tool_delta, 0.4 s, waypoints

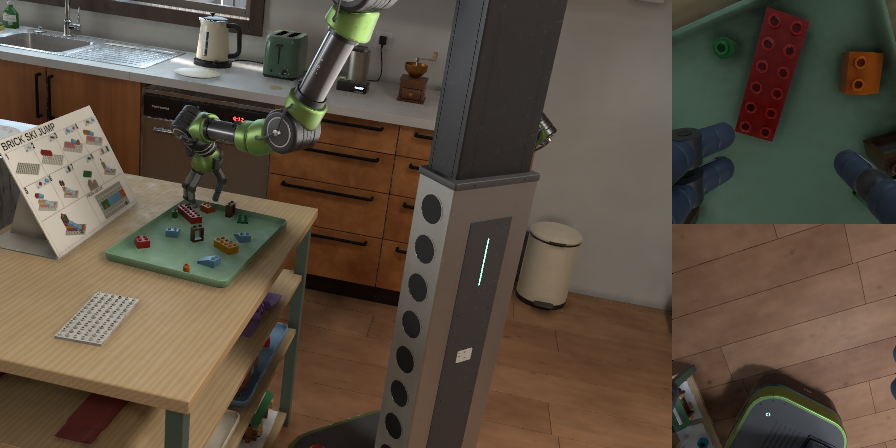R 609 716 2171, 3 100 6, 92 0 -39, 126, tips 0 -75 146, 12 74 147, -12 74 147. L -279 742 1902, -4 100 4, 69 0 73, 61, tips 0 40 146, 12 -38 147, -12 -38 147. Base. Camera 814, 4 38 93, 99 -12 0

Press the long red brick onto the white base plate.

R500501500500500500500 L519493500495512418548t500523500i500476500m500476500 B500500500
